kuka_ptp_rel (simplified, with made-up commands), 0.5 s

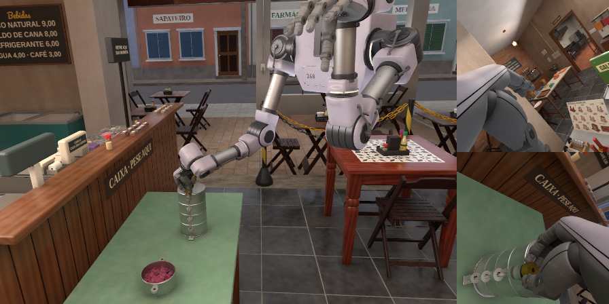R joints 14 4 68 -35 -94 78, 424 -412 1022, -31 -2 -95, 9 -100 -1, 16, tips 13 31 124, 22 61 124, 5 63 125, -12 43 55, -28 40 51. L joints 52 3 126 0 -106 0, 566 291 1588, 57 5 -82, -82 -2 -57, 96, tips 15 12 123, 26 -105 124, 5 -106 125, -16 -106 122, -40 -102 103. Torso joints 748. Base. Camera 1082 676 1601, -60 -74 -31, -77 64 -3

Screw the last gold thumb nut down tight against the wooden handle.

R: PTP_REL {A1 -0.28, A2 -0.06, A3 0.19, A4 -0.19, A5 0.42, A6 -0.25}
R: GRIP(18.2)
R: SET_thumb({thumb_x -6.3, thumb_y -35.2, thumb_z 15.3})
R: SET_index({index_x 1.0, index_y 16.5, index_z 6.0})
R: SET_middle({middle_x 0.0, middle_y 19.2, middle_z 8.1})
